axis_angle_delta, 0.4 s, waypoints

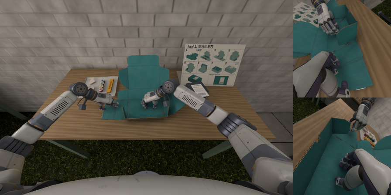R 521 -21 797, 1 0 -100, 12 99 0, 28, tips 15 25 124, 21 67 125, 4 67 125, -12 70 121, -28 72 109. L 510 239 794, 0 0 -100, -26 97 0, 29, tips 16 -17 107, 16 -78 108, 6 -44 74, -10 -40 66, -21 -39 59. Base. Head 0 50. Camera 124 -1 1367, 65 0 -76, 0 -100 0

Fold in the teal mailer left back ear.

right position: 0.0 0.0 -1.3; rotation: 0.64 0.75 0.19 0.3; gripper: 1.4; thumb: 0.1 0.6 -0.1; index: 0.0 -0.1 0.0; middle: 0.0 0.0 0.0; little: 0.0 0.0 0.0
left position: 5.0 2.6 1.0; rotation: 0.00 0.00 1.00 25.5; gripper: 2.9; thumb: 0.0 0.0 0.0; index: 0.0 0.0 0.0; middle: 0.0 0.0 0.0; little: 0.0 0.0 0.0
base: 0.0 0.0 0.0
